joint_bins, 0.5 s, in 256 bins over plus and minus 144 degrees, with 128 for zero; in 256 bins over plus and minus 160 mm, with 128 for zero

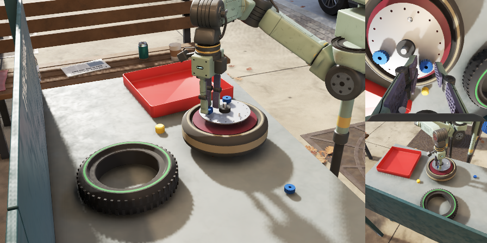R joints 59 115 -72 103 -61 100 99, 666 -8 1012, 0 0 -100, 75 66 0, 31. Torso joints 599. Camera 1036 962 1547, -25 -83 -49, -95 31 -4

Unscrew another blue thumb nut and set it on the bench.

127 125 130 128 125 131 142 37 129
